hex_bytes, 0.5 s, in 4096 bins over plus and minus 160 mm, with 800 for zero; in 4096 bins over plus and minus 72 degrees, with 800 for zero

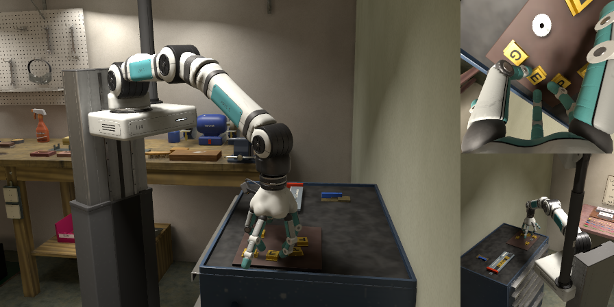R 88 439 944, 1 100 6, 95 1 -30, 39, tips 0 -28 146, 112 -36 129, 16 22 146, -16 23 146, -112 -36 129. Camera 475, -1 22 97, 100 3 0

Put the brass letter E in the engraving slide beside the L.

8027F789E800800800D788008728008008008007DD7D07FF83E79A7FF800800800
